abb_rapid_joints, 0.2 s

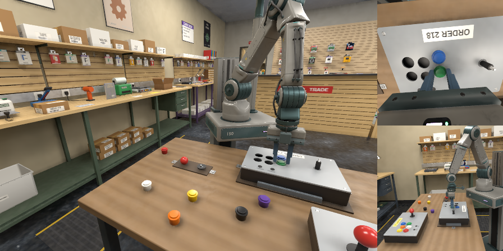R joints -25 29 -23 132 30 23 11, 426 36 79, 1 1 -100, 56 83 1, 30. Torso joints 564. Base. Camera 929 -352 391, -95 10 -31, 11 99 -2
MoveAbsJ [-25.2,28.8,-22.7,132.4,30.1,22.8,11.3], vmax, fine, tool0;
g_MoveTo 30.1;
Set_torso [563.8];
Set_base [0.0,0.0,0.0];

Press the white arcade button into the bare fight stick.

MoveAbsJ [-25.8,28.7,-23.4,132.4,30.2,23.2,11.2], vmax, fine, tool0;
g_MoveTo 38.1;
